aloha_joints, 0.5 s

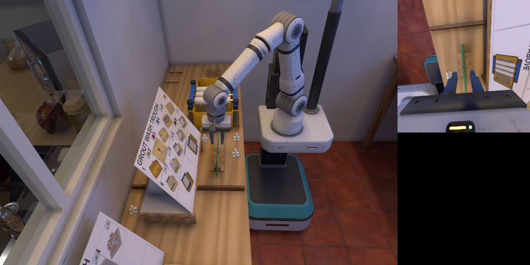R joints 51 10 110 0 60 130, 341 -346 161, -1 0 -100, -1 -100 0, 30. Torso joints 360. Base. Camera 1164 -298 964, -73 -11 -67, -8 99 -8
[0.887, 0.176, 1.919, -0.005, 1.051, 2.270, 0.27, 0.360, 0.000, 0.000, 0.000]

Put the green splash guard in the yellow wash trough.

[0.877, 0.229, 1.966, -0.005, 0.951, 2.280, 0.27, 0.360, 0.000, 0.000, 0.000]
